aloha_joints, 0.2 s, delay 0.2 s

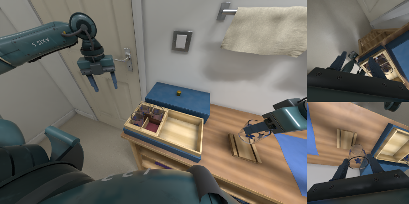R joints 108 65 -92 130 -87 80 -143, 394 -203 161, 29 17 -94, -48 88 0, 57. L joints 125 75 -105 114 -74 103 -101, 370 354 192, 0 0 -100, 63 -77 0, 67. Torso joints 320. Base. Head 22 42. Camera 107 31 434, 69 28 -67, 38 -93 0
[2.175, 1.316, -1.834, 1.990, -1.300, 1.800, -1.769, 0.61, 1.886, 1.132, -1.605, 2.268, -1.512, 1.399, -2.491, 0.52, 0.320, 0.000, 0.000, 0.000, 0.385, 0.732]

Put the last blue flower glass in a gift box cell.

[2.174, 1.317, -1.835, 1.990, -1.301, 1.800, -1.770, 0.61, 1.883, 1.088, -1.599, 2.275, -1.515, 1.396, -2.453, 0.47, 0.320, 0.000, 0.000, 0.000, 0.386, 0.732]
